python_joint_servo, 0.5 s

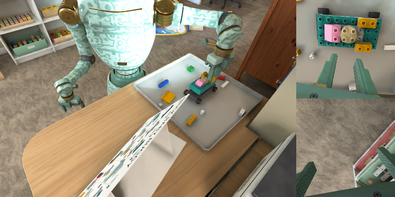R joints 5 -2 11 111 137 124 125, 372 -294 559, 0 0 -100, 0 100 0, 110. L joints 85 83 -53 110 141 -133 107, 446 456 921, 1 1 -100, -53 85 0, 30. Torso joints 182. Base. Camera 1057 169 1440, -67 0 -74, -2 100 1
right.servo_j([0.092, -0.035, 0.197, 1.936, 2.388, 2.167, 2.185])
right.gripper.move(0.110)
left.servo_j([1.477, 1.454, -0.931, 1.911, 2.462, -2.315, 1.862])
left.gripper.move(0.030)
torso.move(0.182)
base.move(0.000, 0.000, 0.000)

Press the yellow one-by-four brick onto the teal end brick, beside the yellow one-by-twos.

left.servo_j([1.468, 1.091, -0.920, 1.677, 2.335, -2.410, 1.243])
